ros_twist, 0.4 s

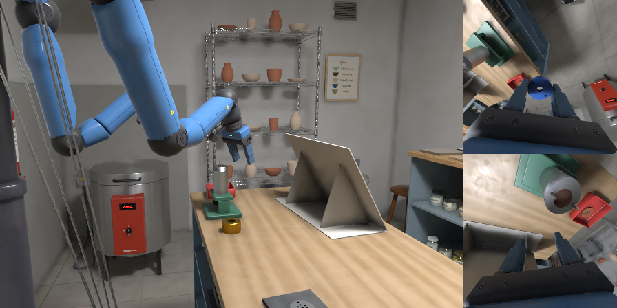R 615 -74 192, 40 3 -92, -3 100 2, 58. L 468 184 227, 28 -3 -96, -20 98 -8, 46. Base. Camera -271 -897 414, 70 70 -17, 70 -71 -1

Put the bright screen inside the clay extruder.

right_twist: {linear: {x: -0.126, y: -0.201, z: -0.022}, angular: {x: -0.01, y: 0.07, z: -0.14}}
right_gripper: {position: 0.061}
left_twist: {linear: {x: 0.000, y: 0.000, z: 0.000}, angular: {x: 0.00, y: 0.00, z: 0.00}}
left_gripper: {position: 0.036}
cmd_vel: {linear: {x: 0.000, y: 0.000}, angular: {z: 0.000}}
